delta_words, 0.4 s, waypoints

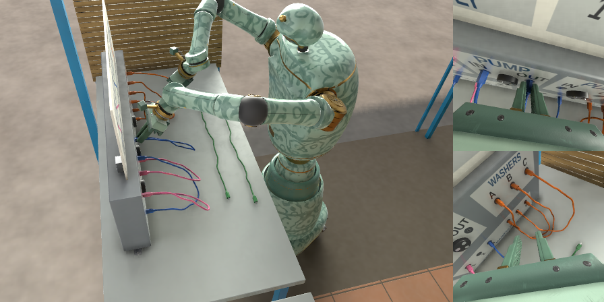R -196 924 1259, -57 77 29, 44 0 90, 30. L -270 952 992, -62 77 -16, -25 0 97, 12. Base. Camera 1157, 2 71 70, 100 -3 0

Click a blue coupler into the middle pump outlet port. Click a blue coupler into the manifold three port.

R right 1 tipaway 0 L away 1 tipaway 0 open 10 B499500501
